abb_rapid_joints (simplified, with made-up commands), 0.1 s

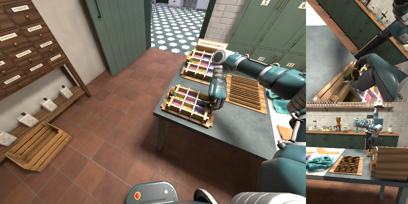R joints 91 58 -101 76 113 -112 -146, 457 -364 94, -2 0 -100, -97 25 1, 37, tips 15 20 124, 24 73 125, 6 73 125, -10 40 66, -22 39 59. Torso joints 643. Base. Camera 129 -13 559, 62 -6 -78, -10 -99 0
MoveAbsJ [91.1,58.5,-101.1,75.9,112.9,-112.5,-145.7], v10, fine, tool0;
g_MoveTo 37.5;
Set_thumb [14.5,20.5,124.2];
Set_index [23.9,73.1,125.5];
Set_middle [6.3,72.8,125.1];
Set_ring [-10.0,40.0,65.8];
Set_little [-21.6,39.3,59.3];
Set_torso [642.9];
Set_base [0.0,0.0,0.0];

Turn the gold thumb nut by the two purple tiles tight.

g_MoveTo 28.5;
Set_thumb [15.4,24.9,124.2];
Set_index [23.9,68.6,125.5];
Set_middle [6.3,68.3,125.0];
Set_ring [-10.1,39.9,66.2];
Set_little [-21.4,39.4,59.3];
